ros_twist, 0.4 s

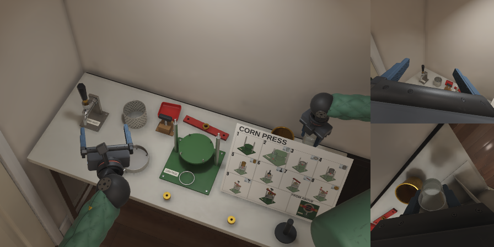R 694 -268 987, 0 0 -100, -90 -43 0, 52. L 632 464 1381, 99 -1 -12, -3 -99 -15, 110. Base. Camera -145 404 2482, 56 -12 -82, -23 -97 -1

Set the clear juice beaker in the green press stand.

right_twist: {linear: {x: 0.001, y: 0.044, z: 0.229}, angular: {x: 0.00, y: 0.00, z: 0.00}}
right_gripper: {position: 0.047}
left_twist: {linear: {x: 0.000, y: 0.000, z: 0.000}, angular: {x: 0.00, y: 0.00, z: 0.00}}
left_gripper: {position: 0.110}
cmd_vel: {linear: {x: 0.000, y: 0.000}, angular: {z: 0.000}}
